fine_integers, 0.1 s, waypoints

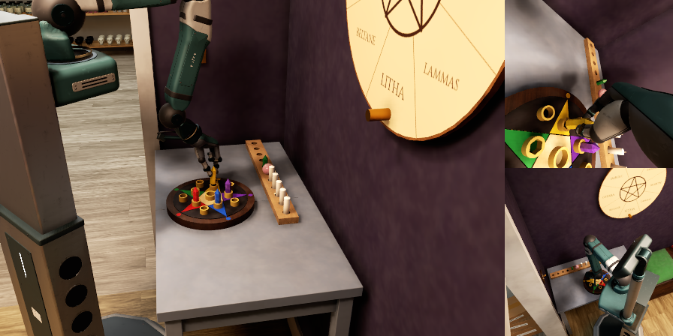R 404 -138 92, -2 -32 -95, 100 4 -3, 3, tips 17 34 125, 16 60 126, 7 45 63. Base. Camera -519 -1061 782, 68 56 -46, 64 -77 1
40412,-13803,9192,20081,21079,-3635,296,1689,3424,12473,1627,5956,12587,686,4485,6296,0,0,0

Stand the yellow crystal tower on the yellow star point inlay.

40423,-13841,8637,20015,21153,-3585,91,1858,5076,11946,1871,4242,11963,680,4491,6353,-25,0,2
